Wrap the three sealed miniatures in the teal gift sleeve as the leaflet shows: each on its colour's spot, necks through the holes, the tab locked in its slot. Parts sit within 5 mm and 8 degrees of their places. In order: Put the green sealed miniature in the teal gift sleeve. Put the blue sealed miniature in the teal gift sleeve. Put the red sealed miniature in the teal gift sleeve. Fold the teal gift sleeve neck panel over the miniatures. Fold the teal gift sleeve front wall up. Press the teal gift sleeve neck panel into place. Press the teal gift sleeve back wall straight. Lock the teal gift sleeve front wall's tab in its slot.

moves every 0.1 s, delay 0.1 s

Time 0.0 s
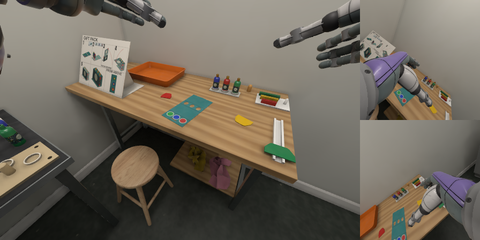C540 R557514316467556576594517529096t515488623i521606624m504606625r487607622e612504241 L488503326582544536534512407096t515512623i521394624m504394625r487393622e402536293 E514540

hold
E490503
E465511
E434521
E414528
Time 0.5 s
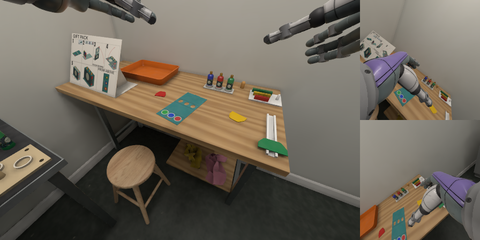C542 R546513322459556571590517539096t515488623i521606624m504606625r487607622e610503255 L477502324578544546545512412096t515512623i521394624m504394625r487393622e396535281 E507542

E414528
E437520
hold
hold
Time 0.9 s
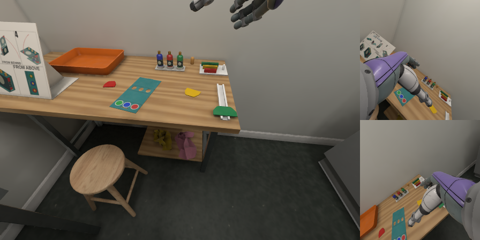C548 R516511332439556556575517565096t515488623i521606624m504606625r487607622e597501287 L450500314561544567569512429096t515512623i521394624m504394625r487393622e385533248 E489548

hold
hold
hold
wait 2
R500496500e498503504 L500496500e503501504
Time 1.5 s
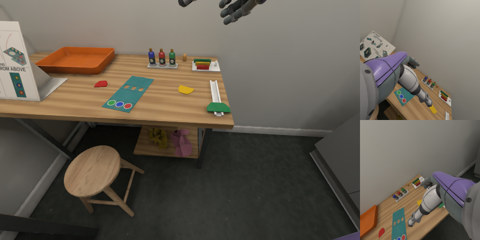C548 R515511333438556555574517566096t515488623i521606624m504606625r487607622e596501289 L449500313559544568570512430096t515512623i521394624m504394625r487393622e384533246 E489548

R500489499e495505509 L500489499e507499510
R500481499e493502511 L500481499e509494513
R500475500501500500500e491497510 L500475499501500500500e511488514
R500475500e492493507 L501474500e510486512
